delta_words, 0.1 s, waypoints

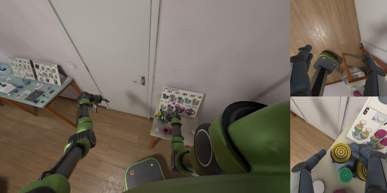R 152 920 482, -16 74 65, 91 -14 39, 63, tips 0 -41 146, 12 38 146, -12 41 147. L -419 802 507, -1 100 4, 63 -3 78, 126, tips 0 75 145, 12 -74 147, -12 -74 147. Base. Camera 1832, 0 79 62, 100 0 0

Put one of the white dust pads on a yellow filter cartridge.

R left 20 up 9 near 53 tipnear 19 ccw 6 tipright 7 open 2t500500500i500502500m500499500 L right 0 tipaway 0 B500501500
